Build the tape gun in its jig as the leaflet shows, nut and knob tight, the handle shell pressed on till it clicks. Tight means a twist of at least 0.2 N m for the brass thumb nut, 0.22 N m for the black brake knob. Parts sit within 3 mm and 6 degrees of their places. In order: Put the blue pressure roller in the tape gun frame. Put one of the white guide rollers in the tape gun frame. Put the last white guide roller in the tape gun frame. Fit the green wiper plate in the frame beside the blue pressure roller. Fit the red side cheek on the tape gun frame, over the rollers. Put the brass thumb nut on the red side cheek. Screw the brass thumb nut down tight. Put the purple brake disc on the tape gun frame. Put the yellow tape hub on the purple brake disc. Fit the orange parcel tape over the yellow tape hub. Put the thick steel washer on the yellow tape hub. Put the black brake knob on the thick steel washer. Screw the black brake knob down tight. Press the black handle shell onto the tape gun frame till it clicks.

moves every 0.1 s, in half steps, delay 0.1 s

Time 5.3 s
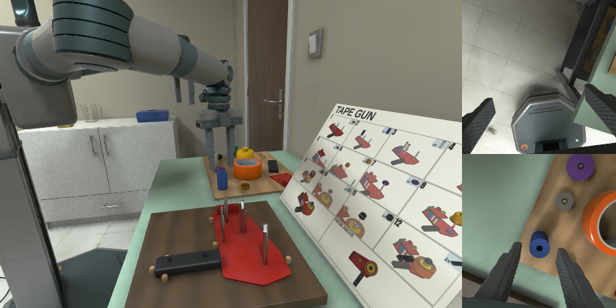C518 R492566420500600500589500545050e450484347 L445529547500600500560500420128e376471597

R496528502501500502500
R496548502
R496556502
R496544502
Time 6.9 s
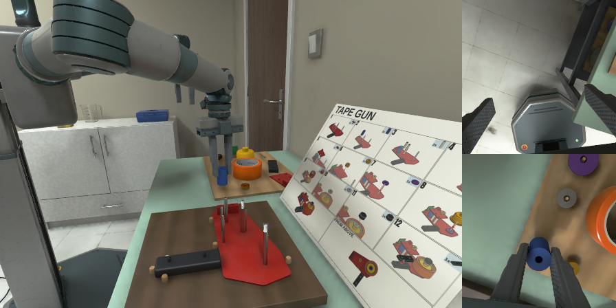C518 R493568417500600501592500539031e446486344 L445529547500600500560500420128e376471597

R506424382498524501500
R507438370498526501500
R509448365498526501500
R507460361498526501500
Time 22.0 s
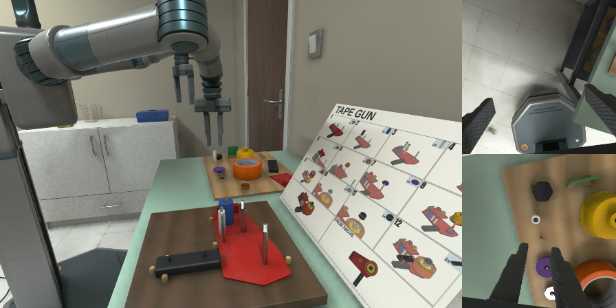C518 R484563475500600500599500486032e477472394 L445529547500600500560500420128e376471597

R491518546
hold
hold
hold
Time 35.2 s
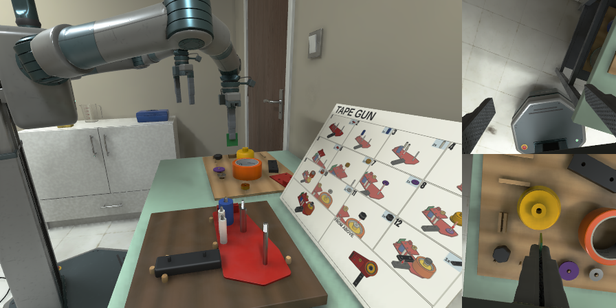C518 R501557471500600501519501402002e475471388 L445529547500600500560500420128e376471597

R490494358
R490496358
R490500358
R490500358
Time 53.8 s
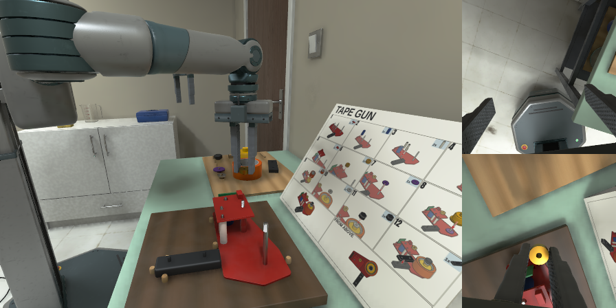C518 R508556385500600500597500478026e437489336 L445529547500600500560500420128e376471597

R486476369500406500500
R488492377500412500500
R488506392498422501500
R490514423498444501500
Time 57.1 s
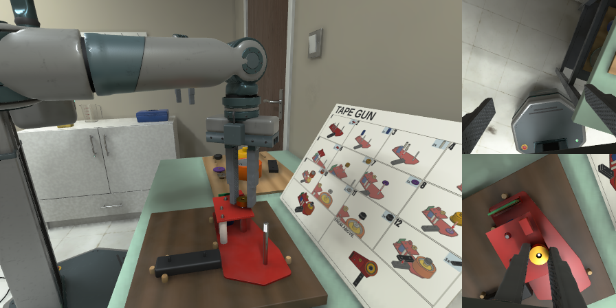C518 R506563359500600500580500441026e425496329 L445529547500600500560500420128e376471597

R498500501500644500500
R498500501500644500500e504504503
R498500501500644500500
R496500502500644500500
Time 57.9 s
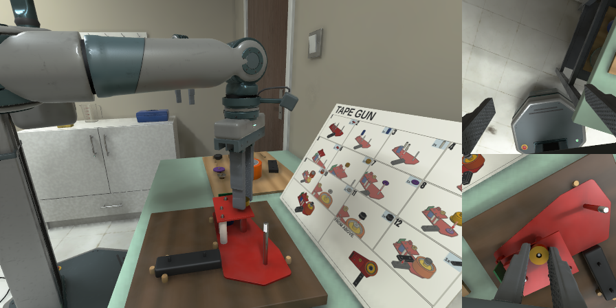C518 R506563359500600500438500421026e425497329 L445529547500600500560500420128e376471597

R496500502500644500500
R496500502500644500500e504504503
R498500501500644500500
R498500501500644500500
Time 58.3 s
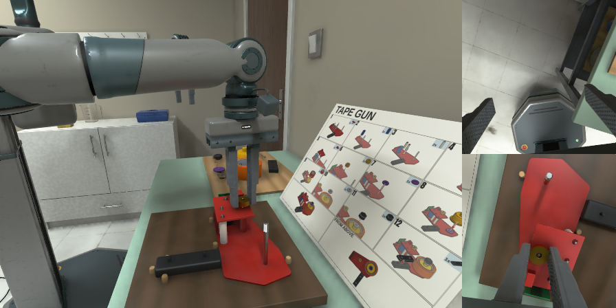C518 R506563359500600500401500490026e425498329 L445529547500600500560500420128e376471597

R496500502500644500500e506504504
R496500502500636500500
R496500502500598500500
R496500502500556500500
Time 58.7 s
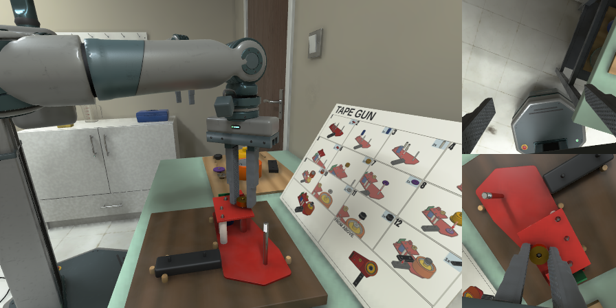C518 R506563359500600500422500562026e425498330 L445529547500600500560500420128e376471597

hold
hold
hold
hold
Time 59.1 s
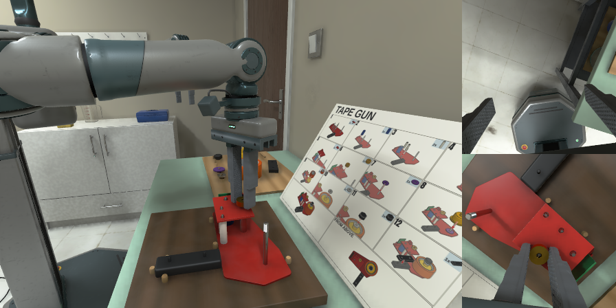C518 R506563359500600500433500574026e425498330 L445529547500600500560500420128e376471597

R498496501
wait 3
R498498501500500500510
R498498501500500500505
hold
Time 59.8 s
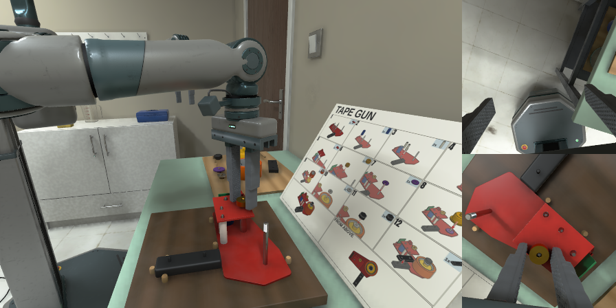C518 R506563359500600500433500574034e425498330 L445529547500600500560500420128e376471597

hold
R496496500500484500500
R496498500502442499500
R496498502502400499500e503498501
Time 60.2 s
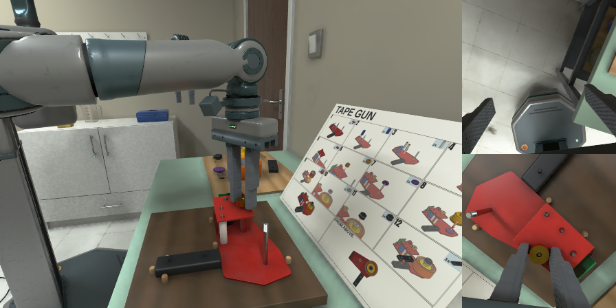C518 R506563359500600500426500567031e425498330 L445529547500600500560500420128e376471597

R496500502500372500500
R498498501499360498500
R498498501499356498500e505494502
R498496501500356500500
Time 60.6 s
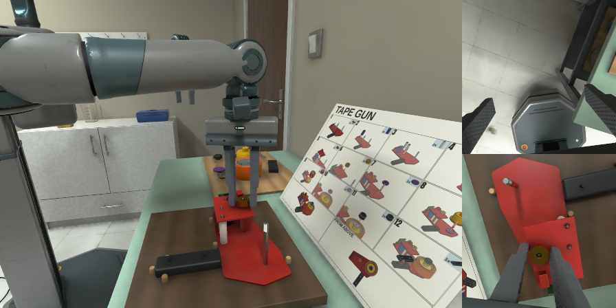C518 R506563359500600500400500499031e425497329 L445529547500600500560500420128e376471597

R498496501500356500500e506500504
R497496499500356500500
R497498499500356500500
R496498500500356500500e503496501
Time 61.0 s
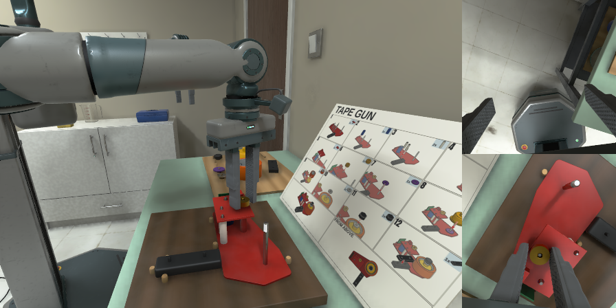C518 R506563359500600500432500427031e425496329 L445529547500600500560500420128e376471597

R496498502500354500500
R496498502502354499500e504504503
R498496501502354499500
R497496499502356499500
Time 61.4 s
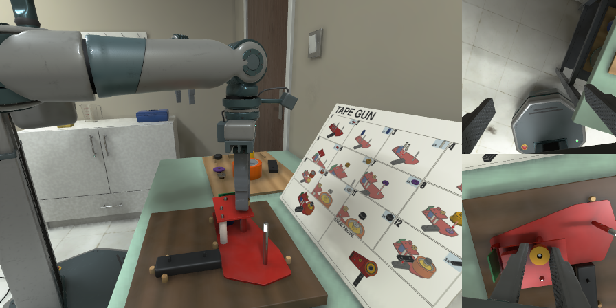C518 R506563359500600500507500400031e425496329 L445528547500600500560500420128e376471597

R497496499499356498500e503498501
R498496501499356498500
R496498502499356498500
R498498501500356500500e505494502
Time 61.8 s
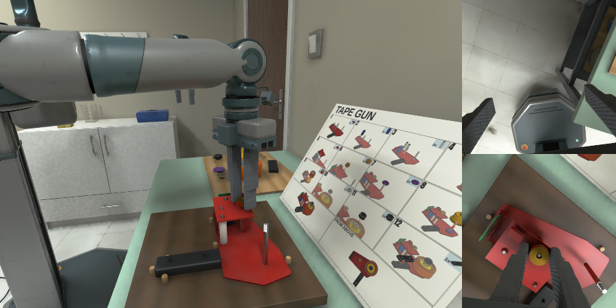C518 R506563359500600500577500436031e425496329 L445529547500600500560500420128e376471597

R498498501500356500500
R498496501500354500500e506500504
R496496500500354500500
R496496500500354500500
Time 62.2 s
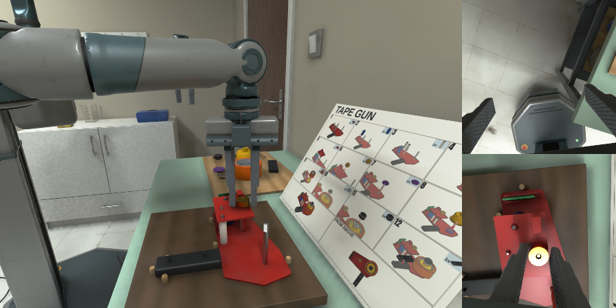C518 R506563359500600500599500513031e425496329 L445528547500600500560500420128e376471597

R497498499500356500500e505494502
R498498501500356500500
R498498501500356500500e506502504
R498496501500356500500
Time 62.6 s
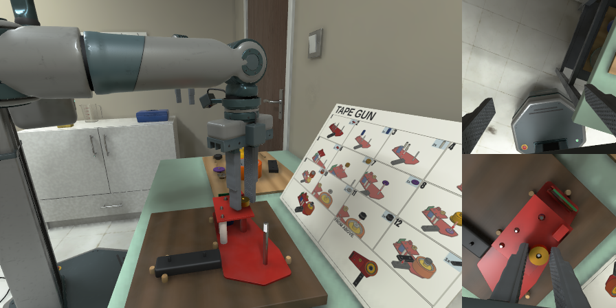C518 R506563359500600500559500581031e425495329 L445529547500600500560500420128e376471597

R496496500500356500500
R496498500500372500500e505496502
R496498502500414500500
R498498501499454498500
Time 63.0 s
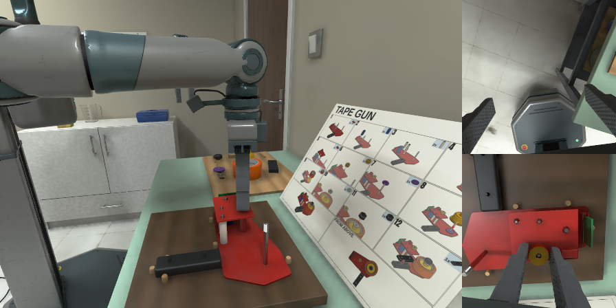C518 R505563359500600500492500600031e425495329 L445529547500600500560500420128e376471597

R498496501
hold
R497496499500500500500
hold
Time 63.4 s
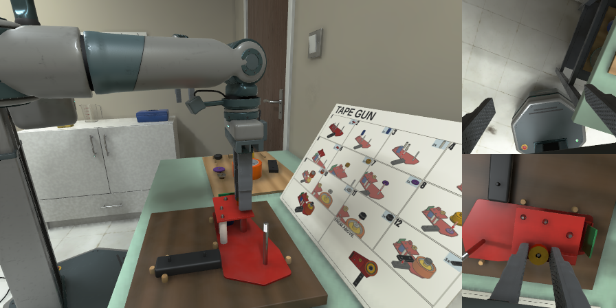C518 R506563359500600500484500599031e425495329 L445529547500600500560500420128e376471597

hold
R496498502500500500491
hold
hold
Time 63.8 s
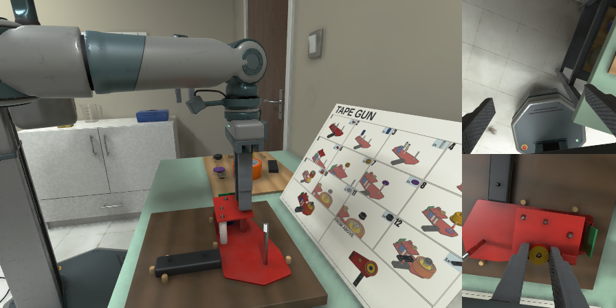C518 R506563359500600500484500599026e425495329 L445529547500600500560500420128e376471597

hold
R496498502500504500500
R496498502500536500495
R496498502500580500500e504502503
R496498502500618500500
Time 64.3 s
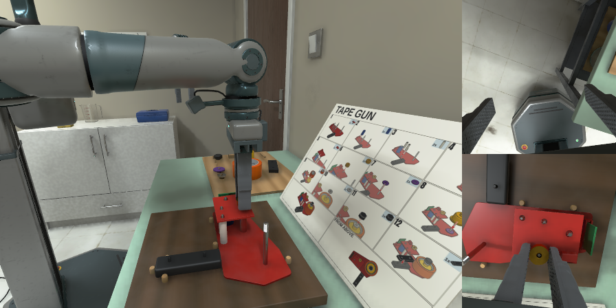C518 R506563359500600500501500600026e425495329 L445529547500600500560500420128e376471597

R496498502500636500500
R496498502500644500500e506504504
R496498502500644500500
R496498502500644500500
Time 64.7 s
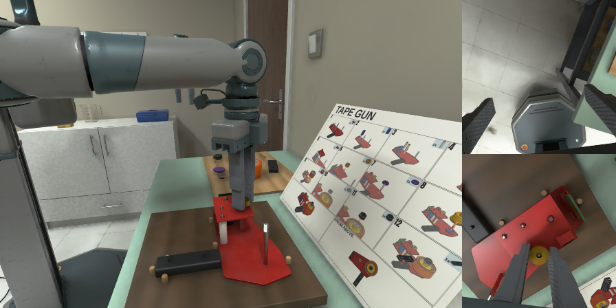C518 R506563359500600500571500571026e425495329 L445529547500600500560500420128e376471597

R496498502500644500500e506504504
R496498502500646500500
R496498502500646500500
R496498502502646499500e505498502
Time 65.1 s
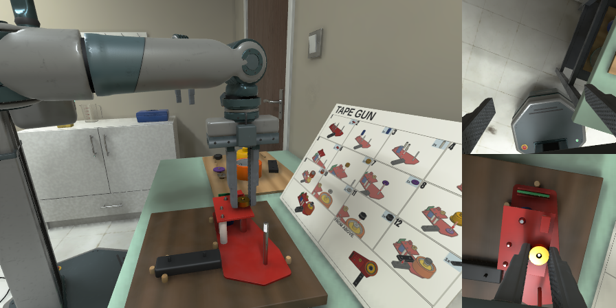C518 R506563359500600500600500497026e425495329 L445529547500600500560500420128e376471597

R497498504502644499500
R497498504502644499500e504506503
R497498504500644500500
R499498503500646500500
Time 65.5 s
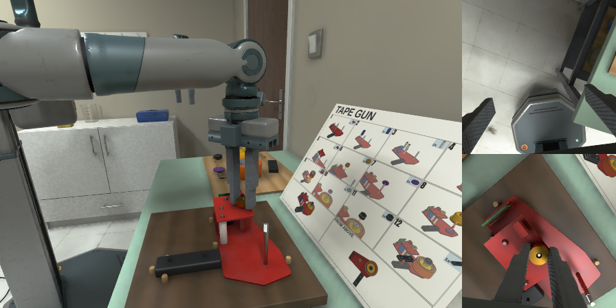C518 R505563359500600500566500425026e425496329 L445528547500600500560500420128e376471597

R499498503500646500500e504504503
R498498501500646500500
R498498501500644500500
R498498501500644500500e504506503
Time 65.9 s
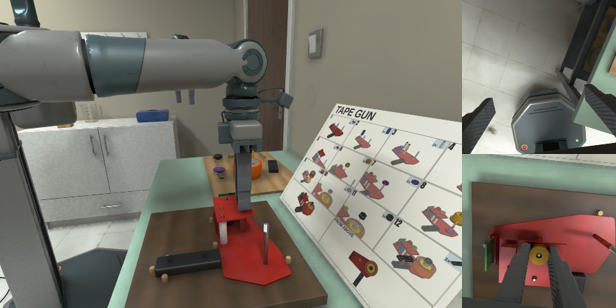C518 R505563359500600500491500400026e425496329 L445529547500600500560500420128e376471597

R498498501500644500500
R498498501499646498500
R498498501499646498500e503500501
R498498501500646500500
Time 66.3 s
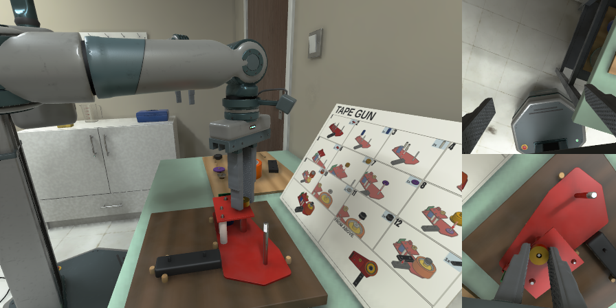C518 R505563359500600500421500439026e425497329 L445529547500600500560500420128e376471597

R498498501500644500500e504504503
R498498501500644500500
R498498501500644500500e504504503
R498498501500646500500
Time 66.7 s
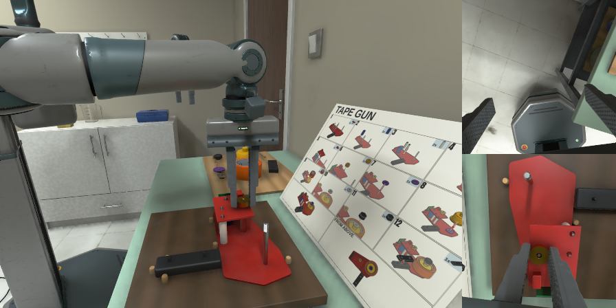C518 R506563359500600500401500515026e425497329 L445528547500600500560500420128e376471597

R498498501500642500500e504504503
R496498502500608500500
R496498502500564500500
hold
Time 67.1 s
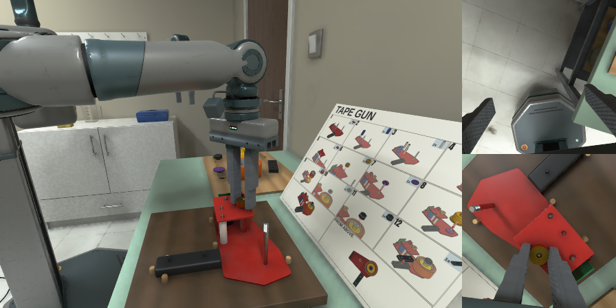C518 R506563359500600500430500572026e425498330 L445529547500600500560500420128e376471597

R496498502500510500500
hold
hold
hold
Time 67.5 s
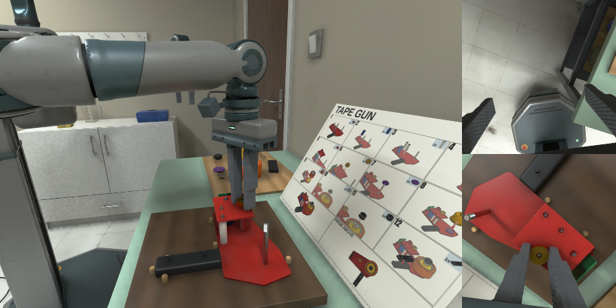C518 R506563359500600500434500575026e425498330 L445529547500600500560500420128e376471597

R496498502500500500510
R496498502500500500506
hold
hold
R497496499500482500500
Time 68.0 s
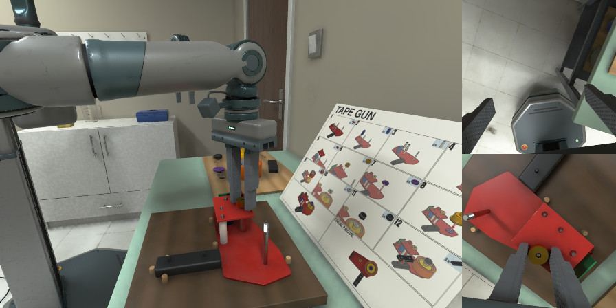C518 R506564359500600500434500575032e425498330 L445529547500600500560500420128e376471597

R497496499500440500500
R498496501500398500500e506500504
R498496501500372500500
R498498501500360500500
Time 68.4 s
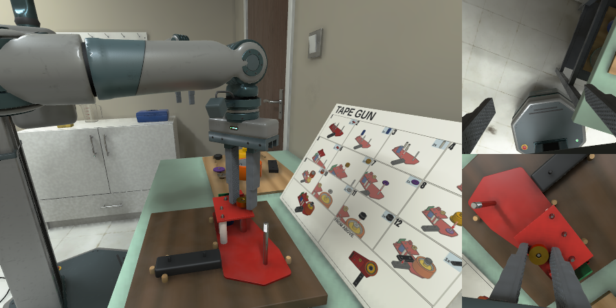C518 R506563359500600500412500547032e425498330 L445529547500600500560500420128e376471597

R497498499500358500500e503496501
R497498499501356497500
R498496501502356499500
R496496502500354500500e503496501
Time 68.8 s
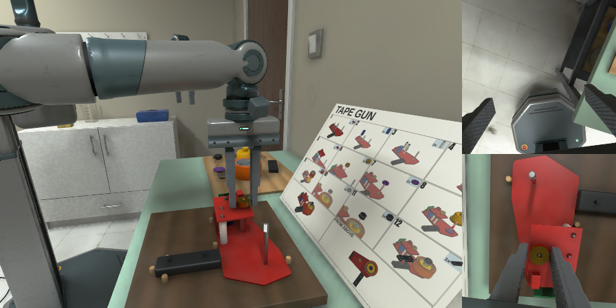C518 R506564359500600500405500470032e425497329 L445529547500600500560500420128e376471597

R496496502499354498500
R498496501499354498500
R497498499500354500500e504500503
R497498499500354500500
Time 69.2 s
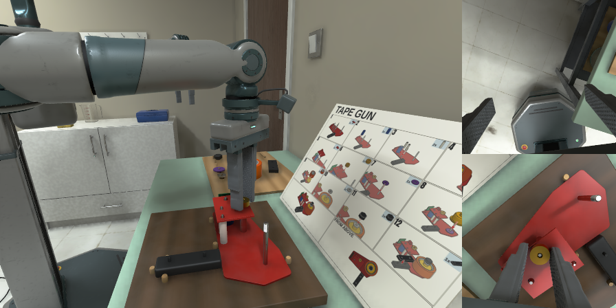C518 R506563359500600500457500410032e425496329 L445529547500600500560500420128e376471597

R498498501500356500500
R498498501500356500500e503496501
R498496501500356500500
R496496502500354500500
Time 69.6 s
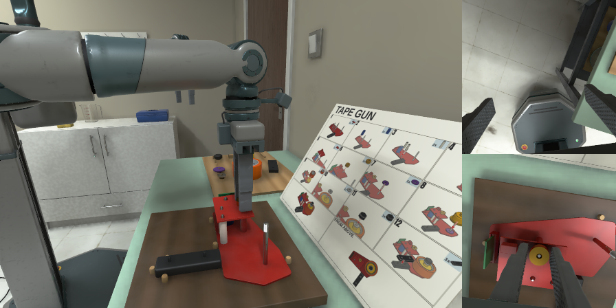C518 R506564359500600500537500407032e425496329 L445529547500600500560500420128e376471597

R496496500500354500500e503496501
R496496502502354499500
R497498499500356500500e504502503
R497498499500356500500
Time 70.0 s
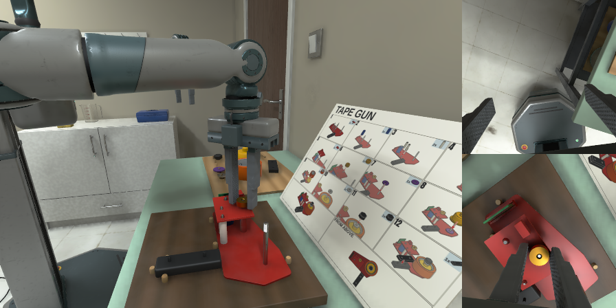C518 R506563359500600500593500463032e425496329 L445529547500600500560500420128e376471597

R498498501500356500500
R498496501500354500500e505494502
R498496501500354500500
R496496502500354500500e503498501
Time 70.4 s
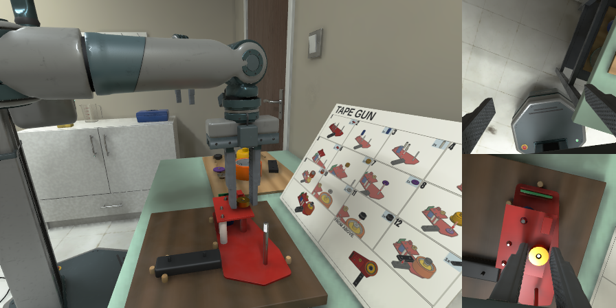C518 R506564359500600500591500543032e425495329 L445529547500600500560500420128e376471597

R496498502500354500500
R496498500500356500500e504502503
R497496499500356500500
R497496499500372500500
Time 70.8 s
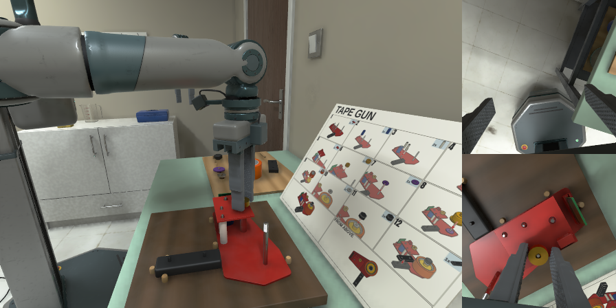C518 R506564359500600500531500595032e425495329 L445528547500600500560500420128e376471597

R498498501500414500500
R498498501500454500500
hold
hold
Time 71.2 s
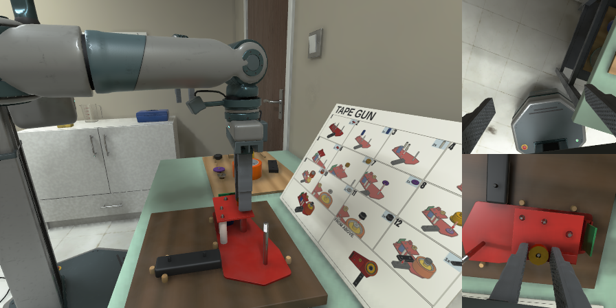C518 R506564359500600500484500599032e425494329 L445529547500600500560500420128e376471597

hold
hold
R496496500499502498490
hold
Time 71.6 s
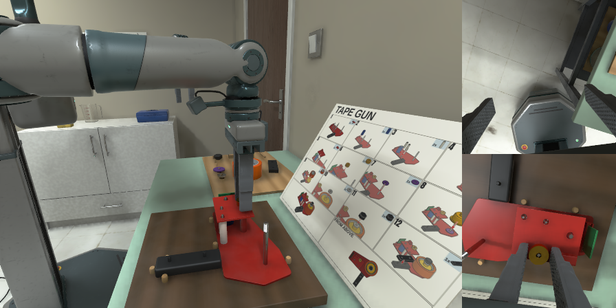C518 R506564359500600500483500599026e425494329 L445529547500600500560500420128e376471597

hold
R496496502500500500500
R496496502500502500495
R496496502500536500500e506506504
R496498502500580500500
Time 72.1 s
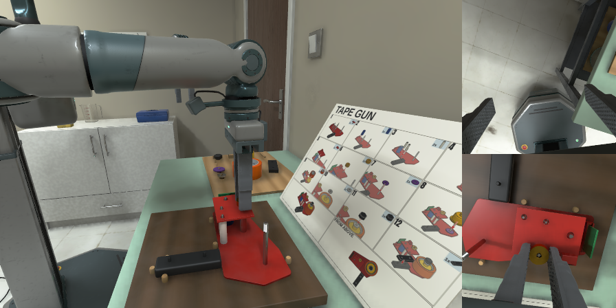C518 R506564359500600500484500599026e425494329 L445529547500600500560500420128e376471597

R496498502500618500500
R496496502500636500500e506502504
R496498502500642500500
R496498502500644500500
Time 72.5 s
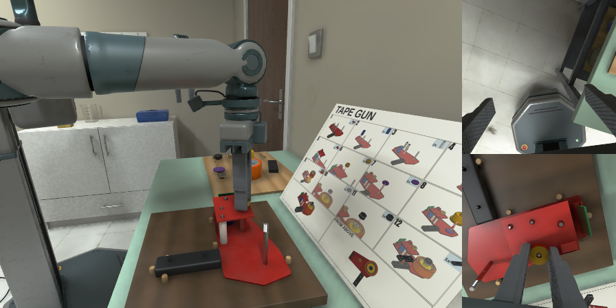C518 R506564359500600500545500589026e425495329 L445528547500600500560500420128e376471597

R496498502502646499500e505500502
R496498502502646499500
R496498502502646499500e504508503
R497498504502646499500
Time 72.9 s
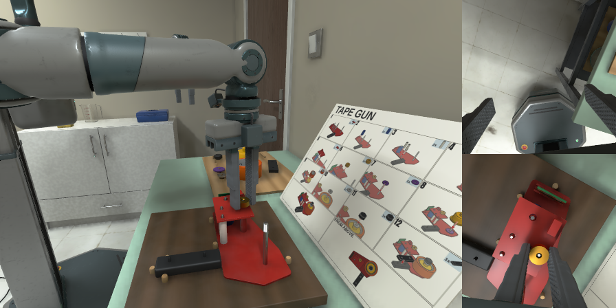C518 R506564359500600500596500528026e425495329 L445529547500600500560500420128e376471597

R497498504502646499500
R497498504500646500500e504504503
R497498504500646500500
R499498503500646500500
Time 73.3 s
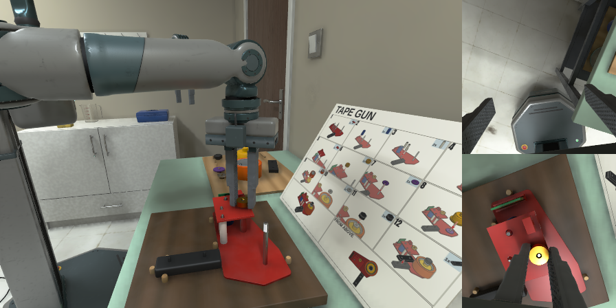C518 R505564359500600500586500449026e425496329 L445529547500600500560500420128e376471597

R499498503502644499500e504504503
R499496503502644499500
R499498503502644499500
R498498501500646500500e504504503
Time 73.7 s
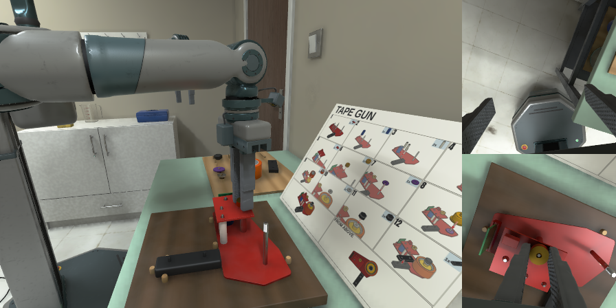C518 R505564359500600500522500402026e425496329 L445528547500600500560500420128e376471597

R498498501500646500500
R498498501500646500500
R498498501500646500500e503500501
R498498501500646500500
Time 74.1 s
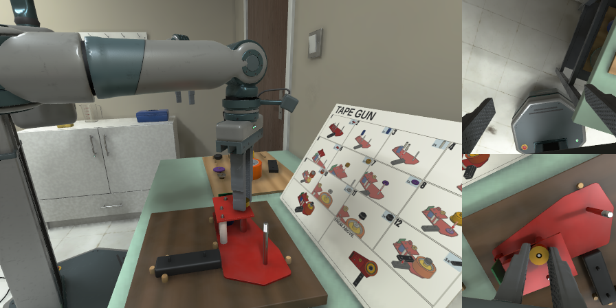C518 R505564359500600500443500418026e425496329 L445529547500600500560500420128e376471597

R498498501500646500500e504506503
R498498501500644500500
R498498501500644500500
R498498501500646500500e506504504
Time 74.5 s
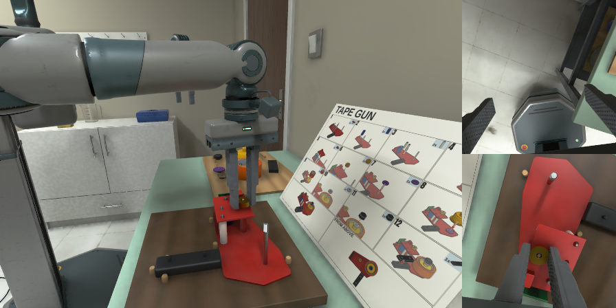C518 R506564359500600501401500485026e425497329 L445528547500600500560500420128e376471597

R498498501500646500500
R498498501500642500500
R498498501500608500500
R498496501500564500500e506504504
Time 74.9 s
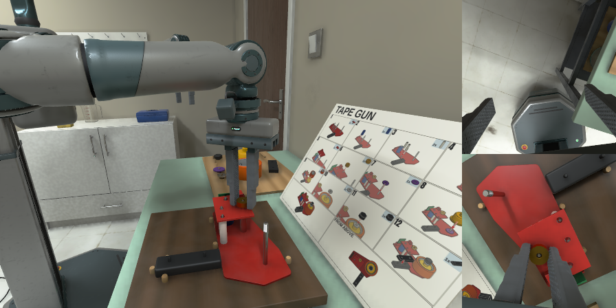C518 R506564359500600500421500561026e425497329 L445529547500600500560500420128e376471597

hold
R496496502500510500500
hold
hold
